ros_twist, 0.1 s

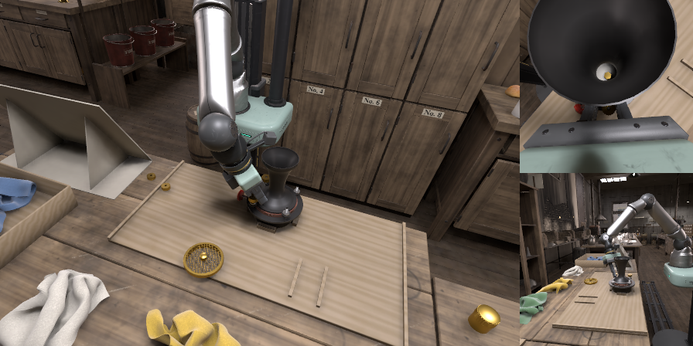R 471 288 92, -32 32 -89, 71 71 0, 29. Camera 1011 461 610, -74 -24 -62, -36 93 6

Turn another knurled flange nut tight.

twist: {linear: {x: 0.098, y: -0.103, z: -0.004}, angular: {x: 0.00, y: 0.00, z: 0.00}}
gripper: {position: 0.029}
